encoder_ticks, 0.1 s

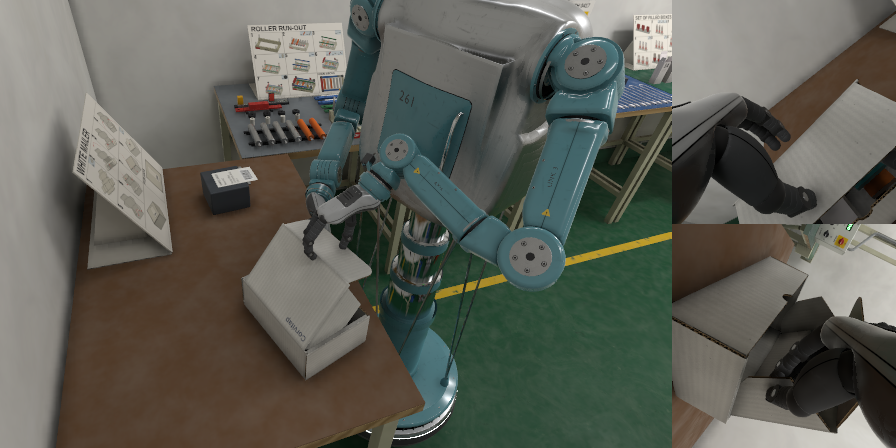R joints -14 24 -33 109 19 -8 -86, 375 -86 120, 94 0 -34, 0 100 0, 0, tips 15 39 124, 21 53 124, 4 53 124. L joints 42 23 -80 126 -2 -96 75, 365 24 205, 17 -3 -99, -98 14 -17, 60, tips 15 -9 124, 21 -84 126, 4 -84 125. Torso joints 446. Base. Camera 789 501 766, -53 -58 -62, -77 64 7
1887,2322,1676,3289,2259,1958,1065,0,15,39,124,21,53,124,4,53,124,2526,2313,1136,3479,2025,960,2904,60,15,-9,124,21,-84,126,4,-84,125,446,0,0,2048

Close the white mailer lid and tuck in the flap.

1887,2322,1676,3289,2259,1956,1065,0,15,38,124,21,54,124,4,54,124,2521,2317,1122,3463,2014,980,2916,60,15,-9,124,21,-84,126,4,-84,125,446,0,0,2048
